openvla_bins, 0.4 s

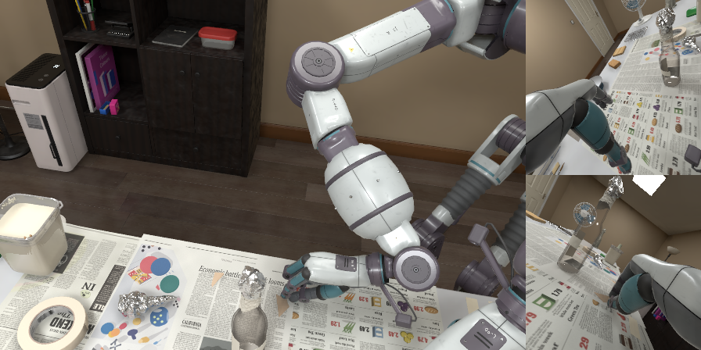R 63 249 856, -57 56 60, -80 -54 -26, 0, tips 22 52 153, 24 70 156, 9 55 93. L 233 302 577, -5 76 65, 81 -35 47, 119, tips 21 13 152, 30 -130 154, 6 -130 154. Camera 766, 5 -76 -65

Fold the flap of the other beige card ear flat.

126 125 125 125 137 118 5 128 119 128 127 133 128 128 128 128 128 128 128 128 128 128 255 128 128 128 128 128 128 128 128 128
